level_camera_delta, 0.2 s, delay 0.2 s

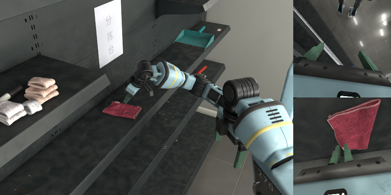R -92 789 1172, -42 89 18, -40 0 -91, 13. L 248 603 627, 0 100 0, 27 0 -96, 110. Camera 1949, 0 55 83, 100 -1 0

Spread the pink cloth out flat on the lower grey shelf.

R496518501499500500500 L500500500
